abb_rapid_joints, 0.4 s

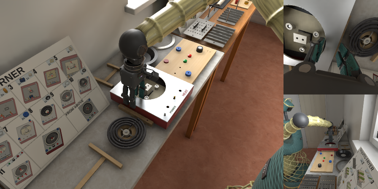R joints 118 32 66 110 -70 -74 -109, 667 -30 71, 0 2 -100, 0 100 2, 47. Torso joints 465. Camera 355 396 664, 37 -57 -74, -83 -56 1
MoveAbsJ [117.9,31.5,66.4,110.2,-69.6,-74.0,-108.8], vmax, fine, tool0;
g_MoveTo 47.0;
Set_torso [464.6];

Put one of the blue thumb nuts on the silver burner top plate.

MoveAbsJ [120.9,36.7,67.2,113.0,-67.9,-76.9,-110.8], vmax, fine, tool0;
g_MoveTo 45.2;
